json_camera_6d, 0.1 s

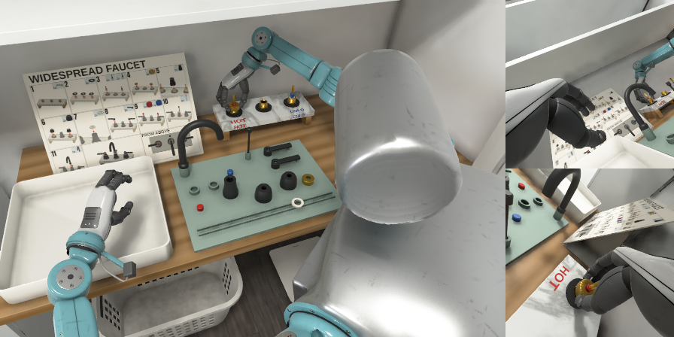R -59 -204 1110, -2 72 69, -95 20 -24, 27, tips 15 26 124, 22 68 125, 4 69 125. L -275 54 751, 15 -20 97, 7 98 20, 40, tips 15 -19 124, 21 -75 125, 4 -74 125. Base. Camera 709, 2 -73 -69
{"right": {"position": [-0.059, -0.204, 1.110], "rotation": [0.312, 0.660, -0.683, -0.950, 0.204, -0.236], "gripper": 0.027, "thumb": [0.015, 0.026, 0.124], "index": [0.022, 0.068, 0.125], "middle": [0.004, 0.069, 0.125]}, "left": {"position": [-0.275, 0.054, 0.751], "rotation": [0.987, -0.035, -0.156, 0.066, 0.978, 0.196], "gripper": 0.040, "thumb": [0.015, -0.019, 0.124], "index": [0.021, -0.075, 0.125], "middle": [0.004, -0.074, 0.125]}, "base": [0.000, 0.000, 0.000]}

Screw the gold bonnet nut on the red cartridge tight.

{"right": {"position": [-0.059, -0.204, 1.110], "rotation": [0.021, 0.690, -0.723, -1.000, 0.003, -0.026], "gripper": 0.012, "thumb": [0.017, 0.040, 0.120], "index": [0.021, 0.059, 0.122], "middle": [0.004, 0.063, 0.123]}, "left": {"position": [-0.275, 0.054, 0.751], "rotation": [0.987, -0.035, -0.155, 0.065, 0.978, 0.196], "gripper": 0.040, "thumb": [0.014, -0.019, 0.124], "index": [0.021, -0.075, 0.125], "middle": [0.004, -0.075, 0.125]}, "base": [0.000, 0.000, 0.000]}
